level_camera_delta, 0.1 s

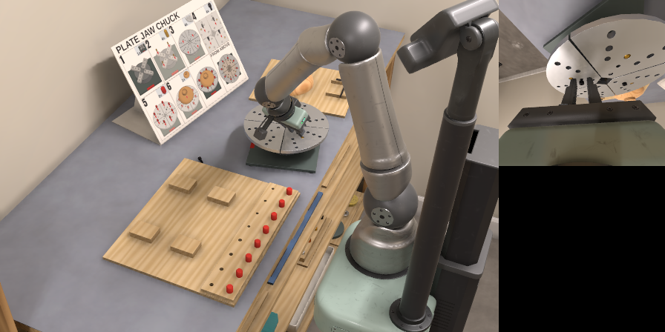R 127 1102 1454, 34 83 43, -79 0 61, 19. Base. Camera 1205, 0 65 76, 100 0 0

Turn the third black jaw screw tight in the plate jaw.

R502500500492460504500
